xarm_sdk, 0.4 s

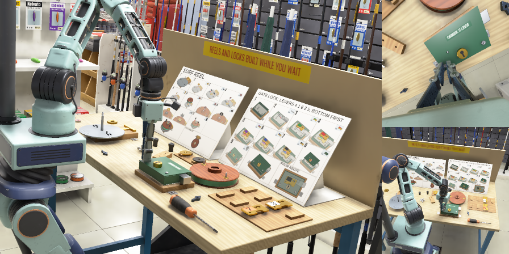R 286 -149 933, 0 0 -100, -22 -98 0, 9. Base. Camera -475 -1557 1480, 53 81 -27, 85 -52 9
arm.set_servo_cartesian([286.0, -149.1, 933.3, 179.8, -0.3, -12.5])
arm.set_gripper_position(57)
base.move(0.0, 0.0, 0.0)

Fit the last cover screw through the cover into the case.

arm.set_servo_cartesian([283.5, -146.6, 933.3, 179.6, 0.1, -65.6])
arm.set_gripper_position(1)
base.move(-0.1, 0.1, 0.0)
